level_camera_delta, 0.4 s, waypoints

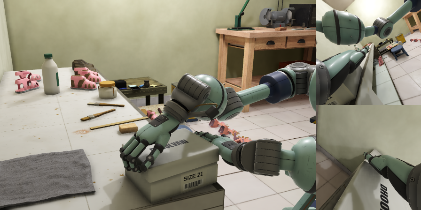R -19 369 658, -12 99 -8, -85 -14 -50, 0, tips 65 96 80, 23 80 105, 5 84 111, -13 78 106. L 160 417 769, -19 87 46, 41 50 -76, 28, tips 55 -104 74, 26 -141 100, 4 -153 102, -17 -145 97. Camera 1070, 0 30 95, 100 0 0

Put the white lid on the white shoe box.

R503503499500500501500i500497500m500500500r501493497 L499504498501501497501t500501500i500497496m500500500r499500500
